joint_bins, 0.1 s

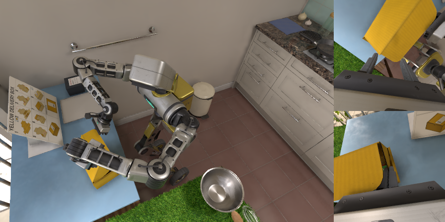R joints 110 33 -111 132 55 -81 111, 427 -97 138, 66 -2 -76, -8 -100 -4, 2. L joints 107 27 -88 80 118 -100 -7, 452 89 243, -19 -16 -97, -88 -41 24, 63. Torso joints 349. Base. Camera 438 531 1057, -38 -46 -80, -80 61 3

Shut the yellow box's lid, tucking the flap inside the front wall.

128 128 128 128 129 128 128 0 127 108 124 98 132 115 101 155 127 128 128 128
